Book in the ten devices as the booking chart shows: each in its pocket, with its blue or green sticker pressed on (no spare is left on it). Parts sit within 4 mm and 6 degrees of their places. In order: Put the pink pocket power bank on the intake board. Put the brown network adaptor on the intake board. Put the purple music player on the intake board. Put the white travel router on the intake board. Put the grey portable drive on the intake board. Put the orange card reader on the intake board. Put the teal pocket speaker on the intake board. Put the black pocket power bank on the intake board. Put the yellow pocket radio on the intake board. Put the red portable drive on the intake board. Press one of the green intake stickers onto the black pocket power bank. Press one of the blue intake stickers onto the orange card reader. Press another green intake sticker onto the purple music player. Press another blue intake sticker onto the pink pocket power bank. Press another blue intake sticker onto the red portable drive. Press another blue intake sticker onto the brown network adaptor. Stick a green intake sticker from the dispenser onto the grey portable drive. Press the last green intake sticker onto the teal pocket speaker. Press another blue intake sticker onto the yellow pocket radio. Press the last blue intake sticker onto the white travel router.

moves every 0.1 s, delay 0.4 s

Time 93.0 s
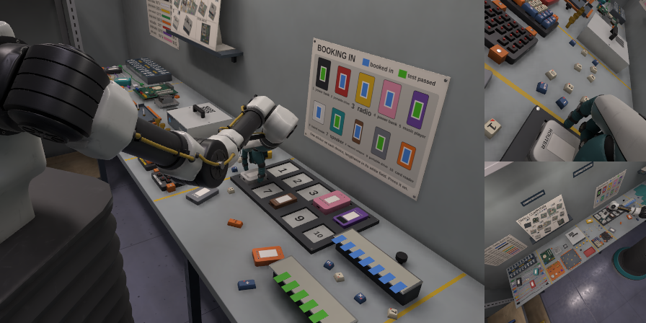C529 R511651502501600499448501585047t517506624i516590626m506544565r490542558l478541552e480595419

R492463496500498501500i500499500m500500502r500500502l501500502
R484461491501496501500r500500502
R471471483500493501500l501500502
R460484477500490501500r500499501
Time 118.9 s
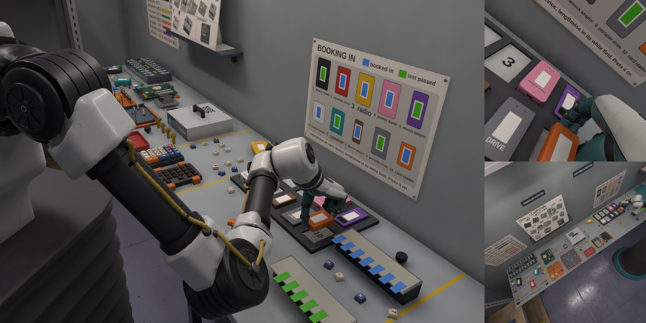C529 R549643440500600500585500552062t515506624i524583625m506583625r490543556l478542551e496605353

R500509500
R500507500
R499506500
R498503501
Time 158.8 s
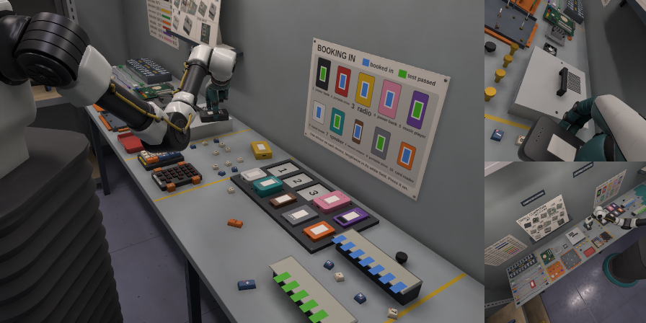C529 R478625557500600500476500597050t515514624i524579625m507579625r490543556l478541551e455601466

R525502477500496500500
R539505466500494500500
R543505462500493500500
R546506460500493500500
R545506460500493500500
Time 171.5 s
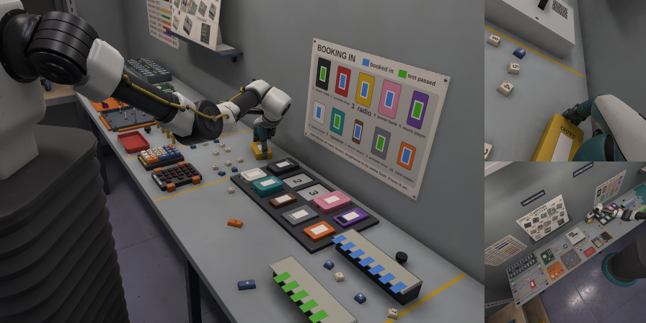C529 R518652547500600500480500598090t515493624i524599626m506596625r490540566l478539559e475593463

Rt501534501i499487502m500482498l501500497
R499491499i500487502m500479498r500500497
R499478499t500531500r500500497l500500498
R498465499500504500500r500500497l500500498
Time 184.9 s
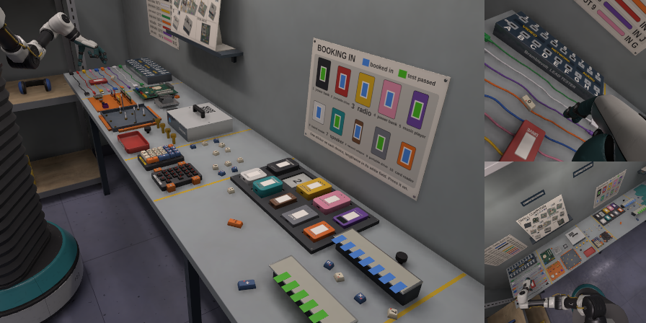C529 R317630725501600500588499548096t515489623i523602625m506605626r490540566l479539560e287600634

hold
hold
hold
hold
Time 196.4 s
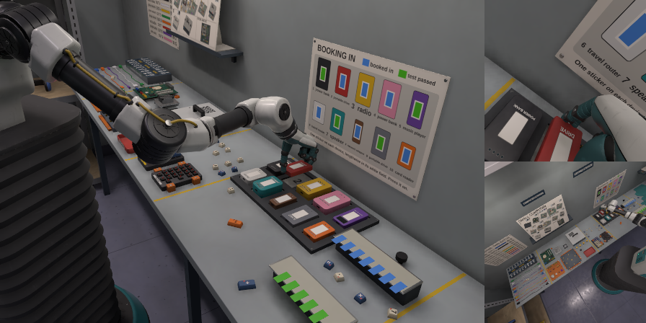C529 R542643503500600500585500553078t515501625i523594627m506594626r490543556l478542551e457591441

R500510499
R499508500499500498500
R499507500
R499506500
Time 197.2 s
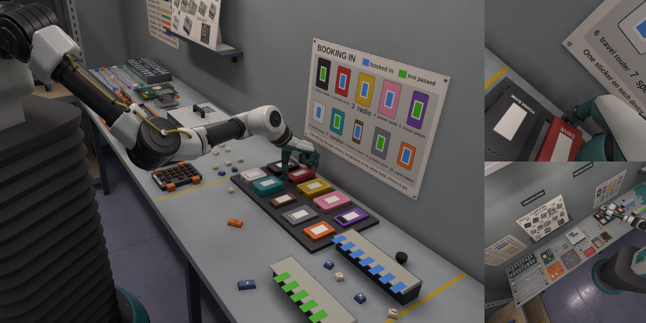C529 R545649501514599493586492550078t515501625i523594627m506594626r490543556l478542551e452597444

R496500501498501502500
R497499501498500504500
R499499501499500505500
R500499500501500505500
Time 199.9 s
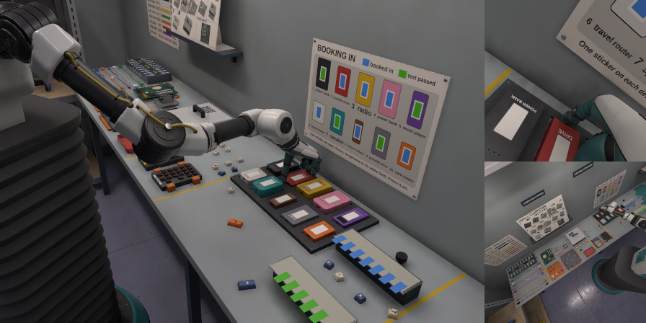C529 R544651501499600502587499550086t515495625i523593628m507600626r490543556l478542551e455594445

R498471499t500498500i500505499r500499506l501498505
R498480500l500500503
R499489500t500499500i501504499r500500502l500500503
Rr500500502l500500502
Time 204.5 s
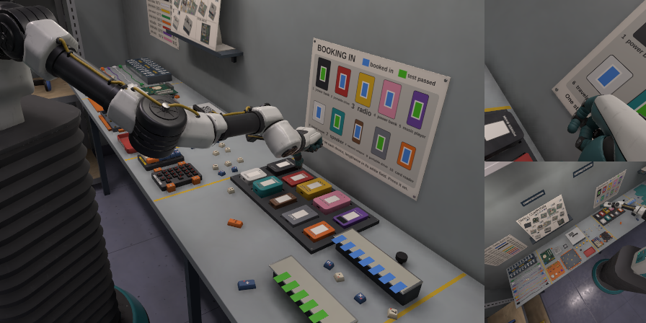C529 R549636500531589534540455580023t516521606i517573607m506544574r490540566l478539559e459579424

B477487426
B477487429
B479488435
B482490444
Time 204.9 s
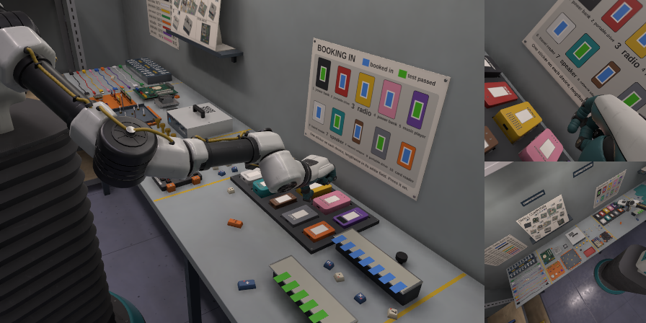C529 R550636454536589528554455571023t516521606i517573607m506544574r490540566l478539559e449578395

B485491453
B489493466
B494496481
hold
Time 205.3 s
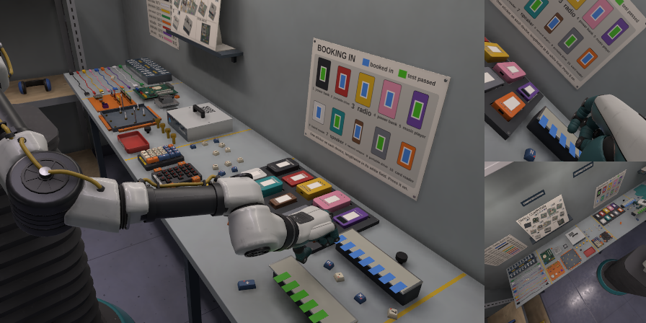C529 R541636400542589520568455558023t516521606i517573607m506544574r490540566l478539559e429579365

hold
hold
hold
hold
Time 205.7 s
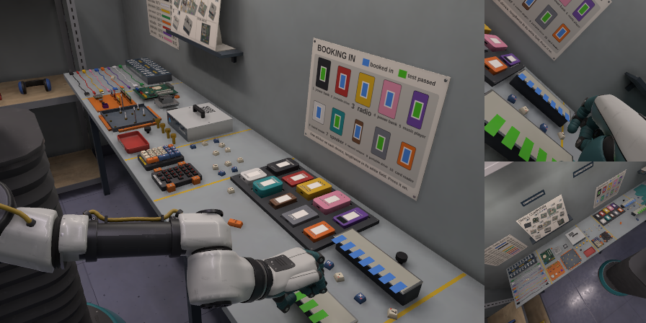C529 R531636374544588516573454550023t516521606i517573607m506544574r490540566l478539559e417579351

hold
hold
hold
R500508503
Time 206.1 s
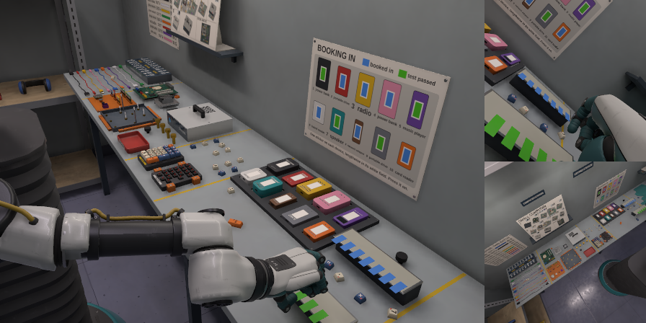C529 R532636375544589515574455551023t516521606i517573607m506544574r490540566l478539559e417579351

R501517504
R501523505
R501520505
R501518504
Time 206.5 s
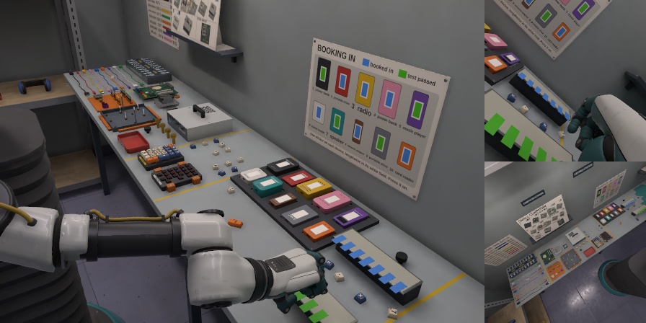C529 R532636375544589516574455550023t516521606i517573607m506544574r490540566l478539559e417579351

R502515504
R505509505
R507504506
R506498505
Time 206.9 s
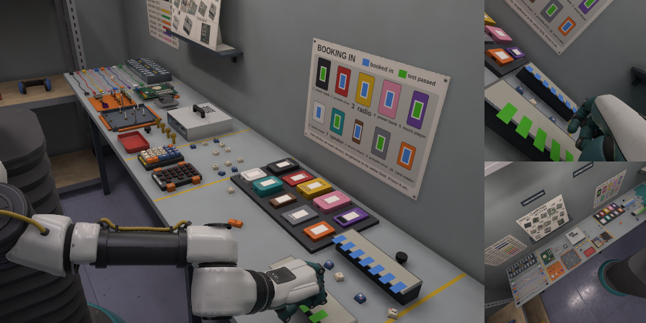C529 R533644376544589516574455550023t516521606i517573607m506544574r490540566l478539559e419585357

R502495503
R499491502
R498488501
R499483502
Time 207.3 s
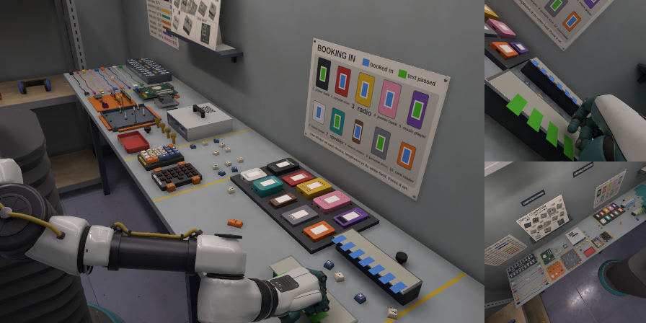C529 R535649377544589516574455550023t516521606i517573607m506544574r490540566l478539559e422588364

R501478502
R503470504
R506461506
R506457506
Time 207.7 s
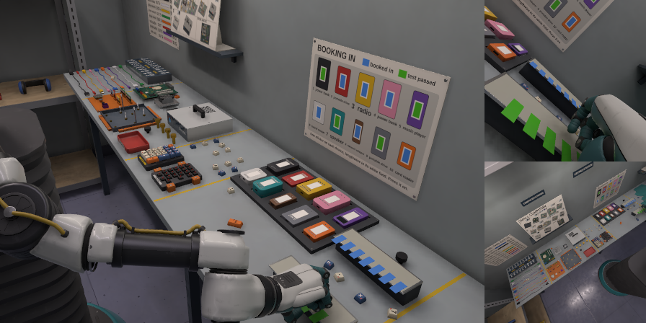C529 R536648378544589516574455550023t516520607i517573607m506544574r490540566l478539559e422588364

R505461506
R502475504
R500489502
hold
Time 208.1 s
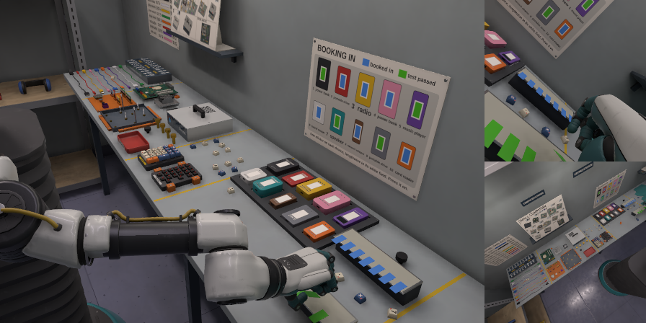C529 R538637379544589515574455550023t516520606i517573607m506544574r490540566l478539559e422585360

hold
hold
Rt500499501i499502502
Rt501495508i498508510
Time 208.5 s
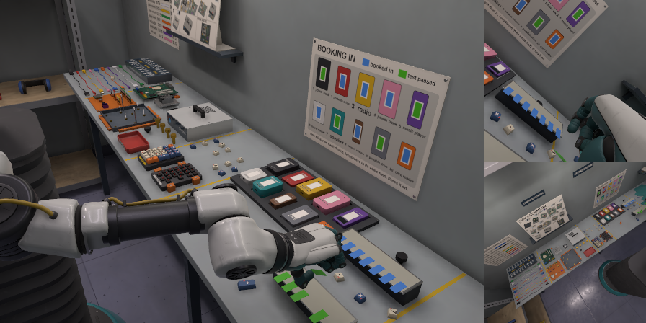C529 R539627380544589515574455550023t516520606i517573607m506544574r490540566l478539559e422581357

Rt503485516i498521516
Rt499477516i499524514
Rt496476509i501520506
Rt498482501i501508501
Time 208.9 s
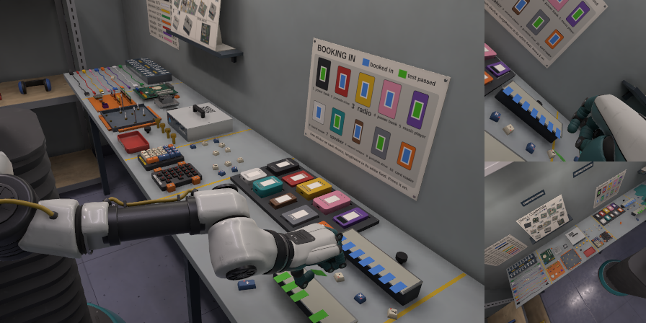C529 R539627380544589515574455550024t516520607i516574609m506544574r490540566l478539559e422581357

Rt500492499i501504499
Rt500496499i500503499
hold
hold
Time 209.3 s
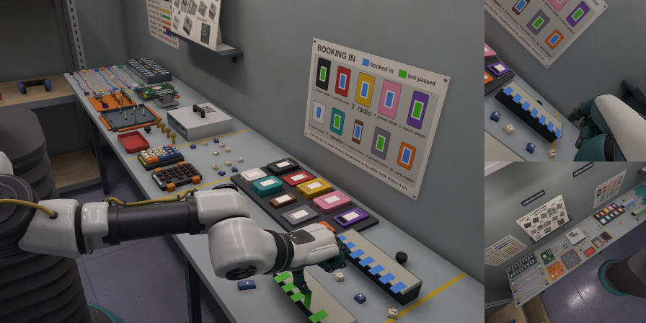C529 R539627380544589515574455550064t515494624i515602625m506544574r490540566l478539559e422581357

hold
hold
hold
R498499504501505499500t500506502i500494502
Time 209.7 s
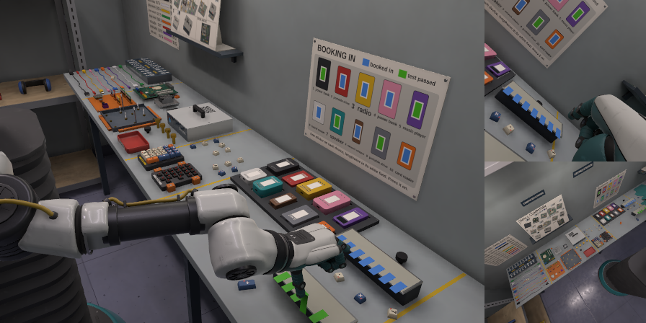C529 R539627380544589515574455550071t515488623i515605624m506544574r490540566l478539559e422581357

R497500507503510498500t500511501i500489501
R496501510504512497500t500511501i500488501
R496500510504512496500t500511500i500489500
R496500510504512496500t500510500i500488500
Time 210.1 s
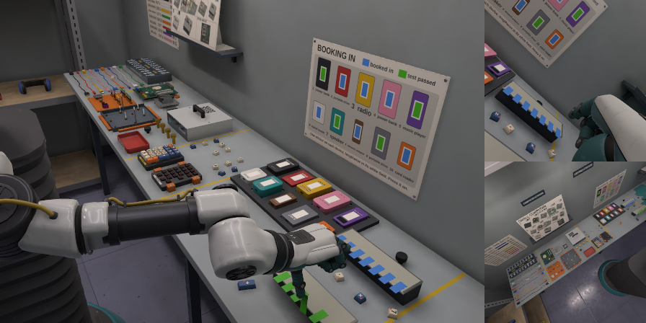C529 R539627380544589515574455550071t515488623i515606624m506544574r490540566l478539559e422581357

R496499510504512496500t500511500i500487500
R496500510504512496500t500511500i500488500
R497500510504512496500t500510500i500488500
R497501510504513496500t500510500i500488500
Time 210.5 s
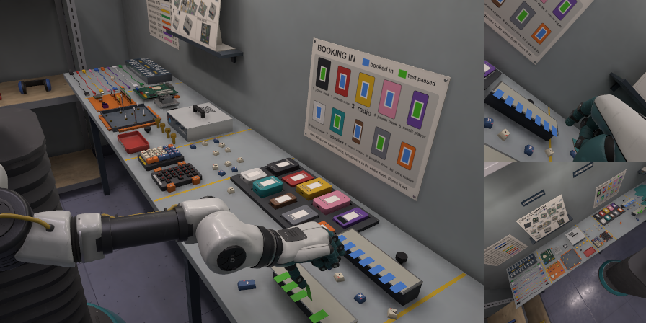C529 R539628383549586512579450535050t515502625i515590625m506544574r490540566l478539559e417587358

R497500511504513496500t500509500i500488500
R497501512505514496500t500509500i500494500
R497501512505515496500t500510500i500495500
R497501512506516496500t500503499i500495499m500500499r500500499l500500499
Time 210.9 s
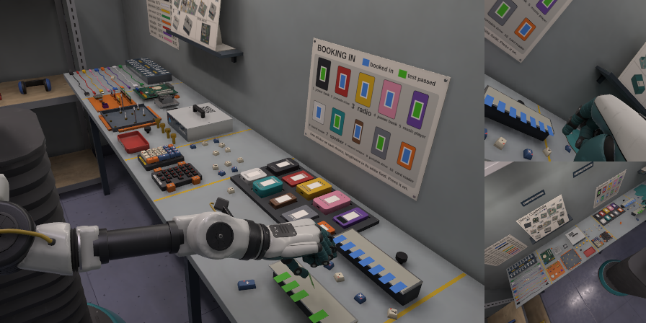C529 R538628386555583509581444519029t515515625i515574626m506544574r490540566l478539559e413595363

R497501514506518495500t500505500i500498500m500500501r499500500l501500500
R497502517507522493500t500504499i500496499m500500499
R497501514506518494500t500501500i500501500m500500501r500500501l500500501
R498499508t500501500
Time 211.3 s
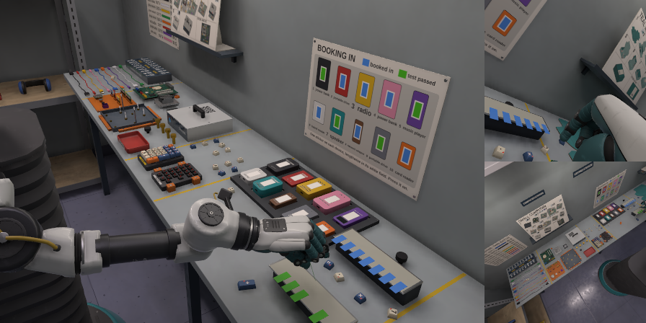C529 R537630391560580503580440499013t515526625i515565626m506544574r490540566l478539559e411602369

hold
hold
hold
hold
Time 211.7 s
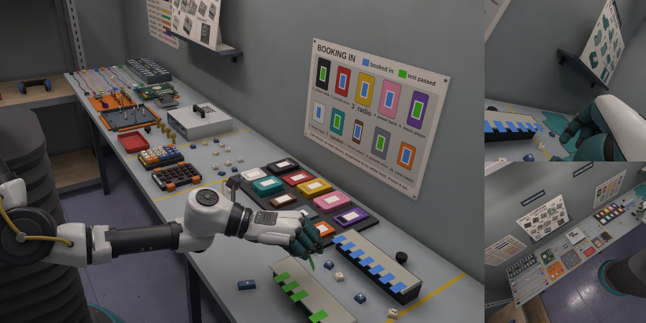C529 R536630396565575494572435475009t515529624i516563625m506543574r490540566l479539560e411608380

hold
B500499503
B499495512
B498491523
B497486533
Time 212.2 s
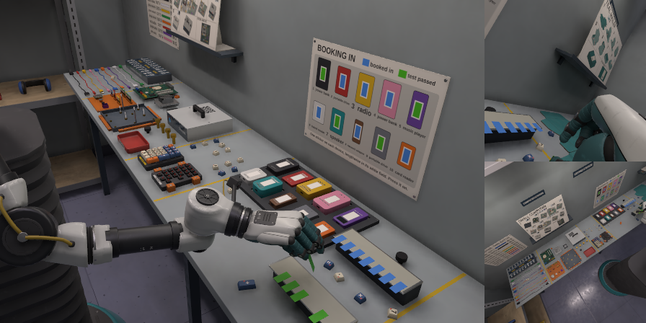C529 R536631395565575494572435474009t515529624i516564625m506544575r490540566l478539560e411609381

B496482543
B496478552
B496476560
B495473566
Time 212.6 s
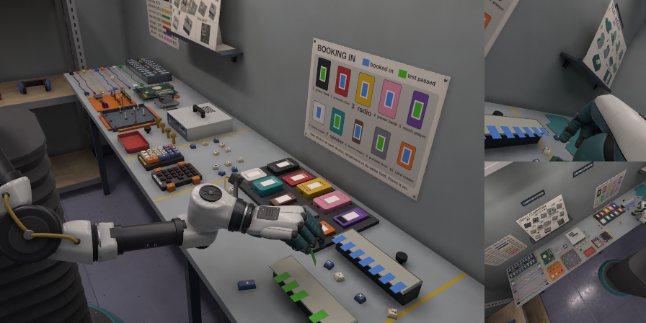C529 R539630401566575496573435477009t515529624i516564625m506544575r490540566l478539560e414609381

B495471571
B495469575
B495468578
B494467579
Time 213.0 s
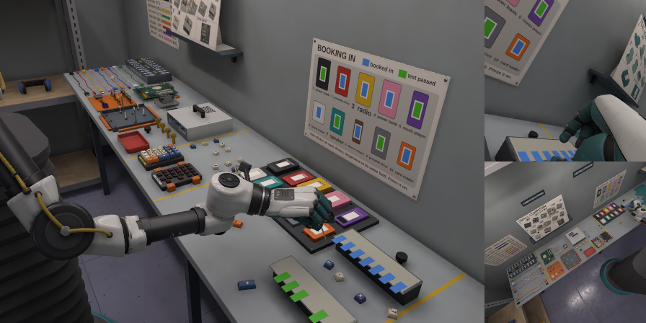C529 R547630422565575506575435488009t515529624i516564625m506544575r490540566l478539560e427609384

B494468579
B495469577
B496470573
B495472567
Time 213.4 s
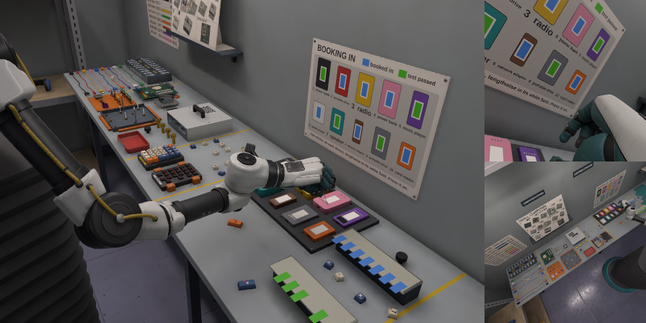C529 R553630456562575521576435506009t515529624i516564625m506544575r490540566l478539560e445609391

B495476560
B496479553
B497482544
B497486534
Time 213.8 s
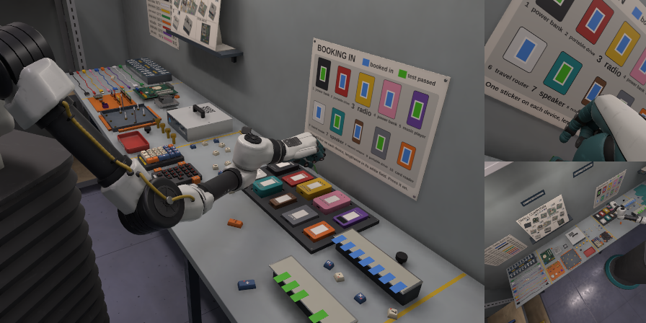C529 R552630491556575535573435523009t515529624i516564625m506544575r490540566l478539560e461609403

B498490524
B499494514
hold
hold
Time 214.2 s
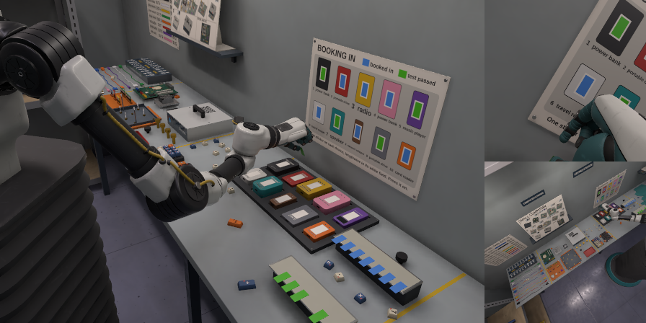C529 R546631515550575543568435535009t515529624i516564625m506544575r490540566l478539560e470609414

hold
hold
hold
hold
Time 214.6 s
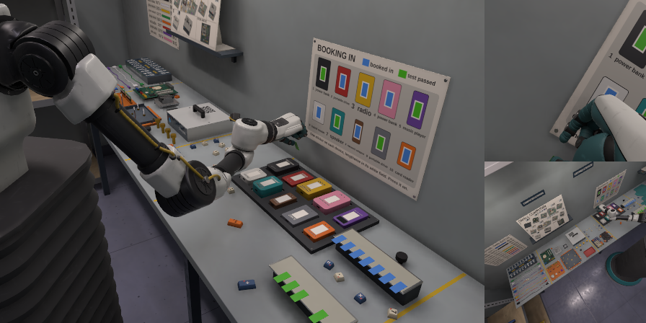C529 R543631522547575546566435538009t515529624i516564625m506544575r490540566l478539560e473609417

hold
hold
R497505499
R496513499
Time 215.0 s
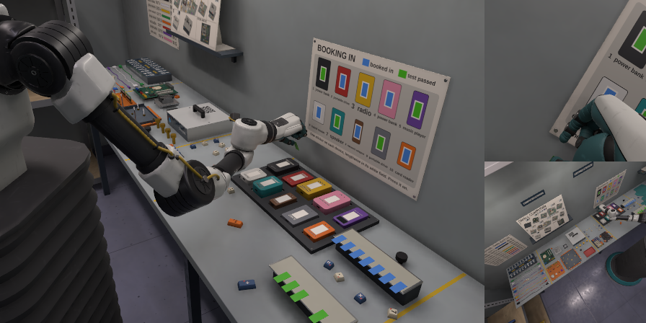C529 R543631522547575545566435538009t515529624i516564625m506544575r490540566l478539560e473609417

R496517499
R496515499
R495510498
R494506497
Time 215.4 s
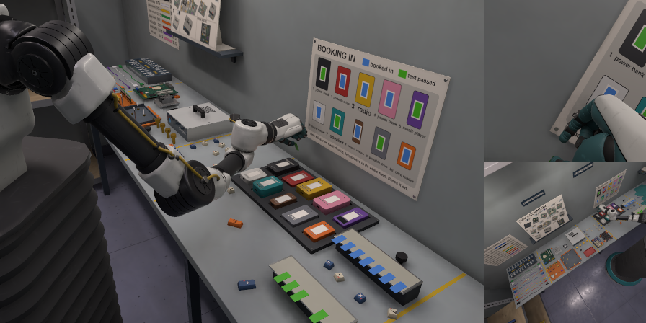C529 R543632522547575545566435538009t515529624i516564625m506544575r490540566l478539560e473609417

R491502494
R487501492
R486501492499500502500
R488502493497500505500
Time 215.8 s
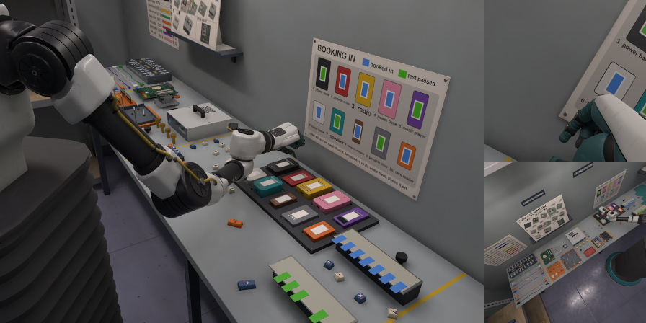C529 R542638521547575545566435538009t515529624i516564625m506544575r490540566l478539560e471610417

R492502495494500511500
R494503496491500516500
R496502499489500518500
R497503499489500519500
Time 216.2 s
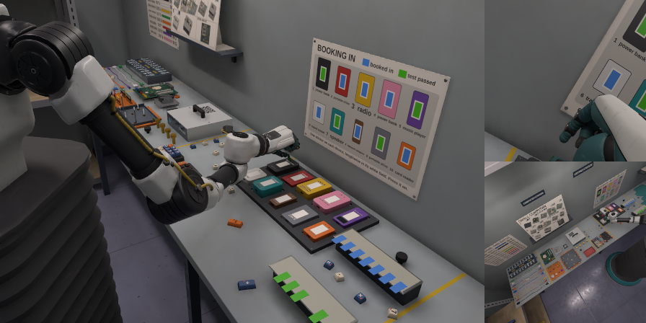C529 R537640518546577545567437539009t515529624i516564625m506544575r490540566l478539560e469611414

R498503500489500519500
R499504500489500519500
R499504500489500519500
R500503500489500519500
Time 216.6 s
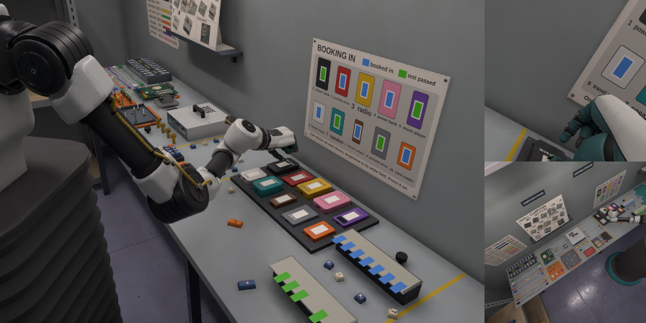C529 R535642517529589535578457545009t515529624i516564625m506544575r490540566l478539560e470611414

R500503500489500519500
R500502501490500518500
R500500500494500512500
hold
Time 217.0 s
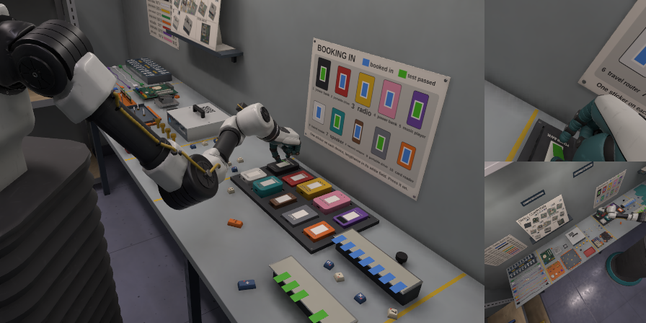C529 R534645516504598521586486549009t515529624i516564625m506544575r490540566l478539560e474607420

hold
hold
hold
hold
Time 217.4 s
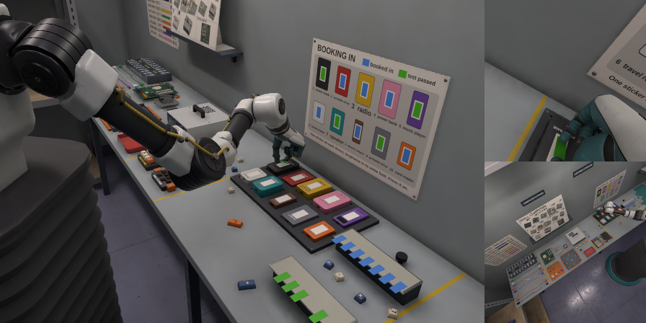C529 R534646516484598509586509550009t515529624i516564625m506544575r490540566l478539560e478602430

R499499499
hold
hold
hold
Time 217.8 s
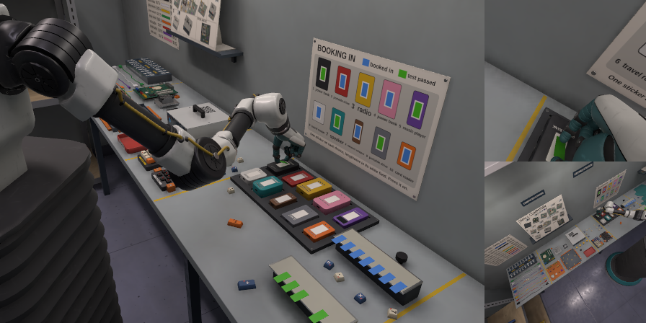C529 R534646516484598509586509550009t515529624i516564625m506544575r490540566l478539560e478602430

hold
hold
hold
hold
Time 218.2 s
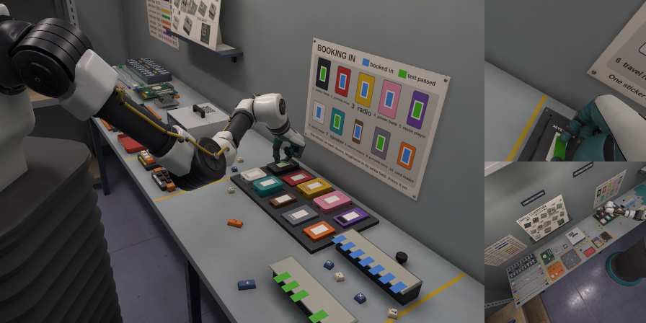C529 R534646516484598509586509550009t515529624i516564625m506544575r490540566l478539560e478602430

hold
hold
hold
hold
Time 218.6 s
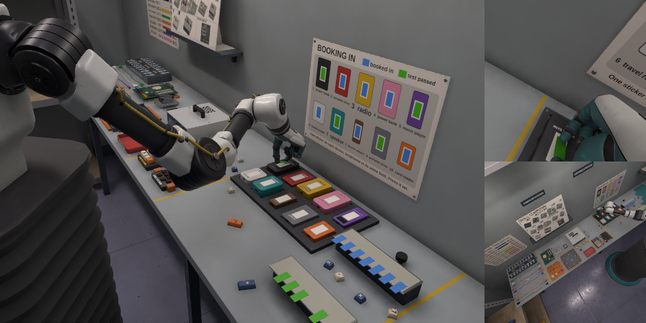C529 R534646516484598509586509550009t515529624i516564625m506544575r490540566l478539560e478602430

hold
R500497500
R501497501
R501497501
